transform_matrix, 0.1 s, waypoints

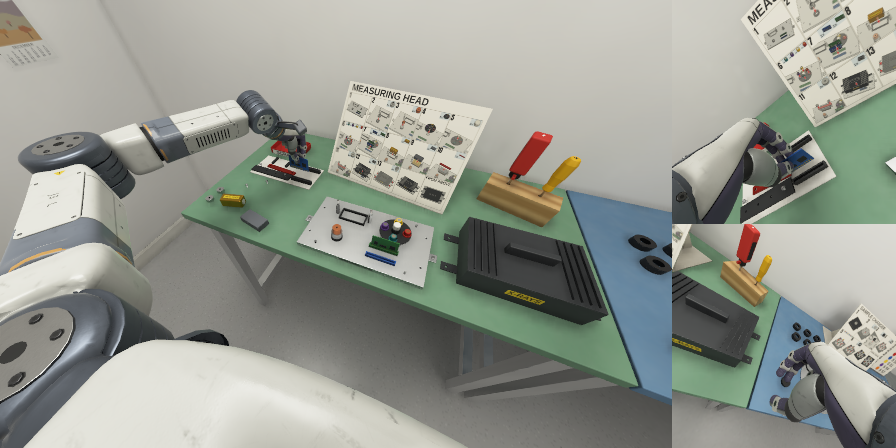R 395 -456 188, 0 0 -100, 98 -21 0, 28, tips 15 26 125, 24 68 125, 7 68 125, -10 40 66, -21 40 59. L 658 391 98, 7 0 -100, -100 1 -7, 0, tips 15 -42 124, 24 -53 125, 6 -53 125, -9 -41 57, -21 -41 52. Base. Head 23 49. Camera 122 31 508, 60 26 -76, 39 -92 0
right matrix: 0.206 0.979 -0.001 0.395 0.979 -0.206 0.004 -0.456 0.003 -0.002 -1.000 0.188; gripper: 0.028; thumb: 0.015 0.026 0.125; index: 0.024 0.068 0.125; middle: 0.007 0.068 0.125; ring: -0.010 0.040 0.066; little: -0.021 0.040 0.059
left matrix: -0.013 -0.998 0.068 0.658 -1.000 0.013 0.003 0.391 -0.004 -0.068 -0.998 0.098; gripper: 0.000; thumb: 0.015 -0.042 0.124; index: 0.024 -0.053 0.125; middle: 0.006 -0.053 0.125; ring: -0.009 -0.041 0.057; little: -0.021 -0.041 0.052
base: 0.000 0.000 0.000
head: 0.401 0.856

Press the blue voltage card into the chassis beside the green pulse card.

right matrix: 0.206 0.979 -0.001 0.395 0.979 -0.206 0.004 -0.456 0.003 -0.002 -1.000 0.187; gripper: 0.027; little: -0.021 0.040 0.060
left matrix: -0.011 -0.997 0.074 0.653 -1.000 0.012 0.006 0.381 -0.007 -0.074 -0.997 0.120; thumb: 0.018 -0.062 0.115; index: 0.022 -0.044 0.121; middle: 0.005 -0.042 0.119
base: 0.000 0.001 0.000
head: 0.398 0.856
